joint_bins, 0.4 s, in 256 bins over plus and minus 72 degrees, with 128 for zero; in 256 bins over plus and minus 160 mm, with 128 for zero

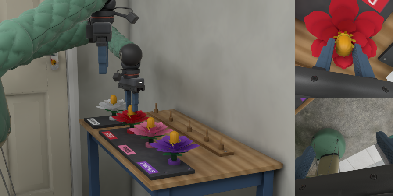R joints 116 72 -85 124 -66 109 -123, 547 -372 362, 0 0 -100, 0 -100 0, 110. L joints 103 49 -102 124 95 -83 -70, 627 161 116, 0 0 -100, -60 80 0, 33. Torso joints 539. Camera 612 -1720 565, 4 98 -21, 100 -4 -1

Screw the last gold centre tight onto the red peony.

128 128 128 128 128 128 128 255 130 128 125 128 129 130 213 76 129
